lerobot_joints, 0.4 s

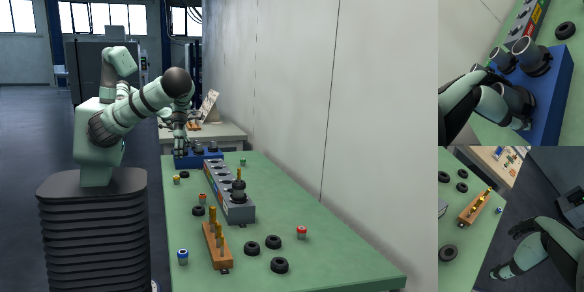R joints 124 60 -96 131 -108 133 -36, 324 -189 244, 0 0 -100, -24 -97 0, 66, tips 13 0 105, 20 79 106, 5 78 105. L joints 101 119 -124 115 132 -29 -39, 377 451 95, 0 0 -100, -84 54 0, 55, tips 13 -3 106, 20 -71 106, 6 -71 105. Torso joints 223. Camera 239 -1313 576, 19 95 -26, 98 -20 1
{"right_j1.pos": 124.5, "right_j2.pos": 60.0, "right_j3.pos": -96.5, "right_j4.pos": 131.4, "right_j5.pos": -108.3, "right_j6.pos": 132.5, "right_j7.pos": -36.0, "right_grip.pos": 82, "right_thumb_x.pos": 12.8, "right_thumb_y.pos": 0.0, "right_thumb_z.pos": 104.6, "right_index_x.pos": 19.7, "right_index_y.pos": 78.6, "right_index_z.pos": 105.6, "right_middle_x.pos": 5.4, "right_middle_y.pos": 78.4, "right_middle_z.pos": 105.3, "left_j1.pos": 101.0, "left_j2.pos": 118.7, "left_j3.pos": -124.3, "left_j4.pos": 115.2, "left_j5.pos": 132.3, "left_j6.pos": -29.5, "left_j7.pos": -38.9, "left_grip.pos": 69, "left_thumb_x.pos": 13.0, "left_thumb_y.pos": -3.1, "left_thumb_z.pos": 105.8, "left_index_x.pos": 20.1, "left_index_y.pos": -70.8, "left_index_z.pos": 105.5, "left_middle_x.pos": 5.7, "left_middle_y.pos": -71.2, "left_middle_z.pos": 105.1, "t1.pos": 223.4}

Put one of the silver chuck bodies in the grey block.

{"right_j1.pos": 113.3, "right_j2.pos": 75.3, "right_j3.pos": -99.6, "right_j4.pos": 129.7, "right_j5.pos": -107.0, "right_j6.pos": 130.7, "right_j7.pos": -19.7, "right_grip.pos": 82, "right_thumb_x.pos": 12.9, "right_thumb_y.pos": -0.1, "right_thumb_z.pos": 104.6, "right_index_x.pos": 20.1, "right_index_y.pos": 78.6, "right_index_z.pos": 105.5, "right_middle_x.pos": 5.0, "right_middle_y.pos": 78.4, "right_middle_z.pos": 105.3, "left_j1.pos": 101.6, "left_j2.pos": 124.8, "left_j3.pos": -112.3, "left_j4.pos": 117.8, "left_j5.pos": 131.7, "left_j6.pos": -43.7, "left_j7.pos": -26.4, "left_grip.pos": 50, "left_thumb_x.pos": 14.9, "left_thumb_y.pos": -42.0, "left_thumb_z.pos": 99.0, "left_index_x.pos": 18.0, "left_index_y.pos": -48.3, "left_index_z.pos": 101.6, "left_middle_x.pos": 5.2, "left_middle_y.pos": -50.7, "left_middle_z.pos": 99.1, "t1.pos": 223.9}
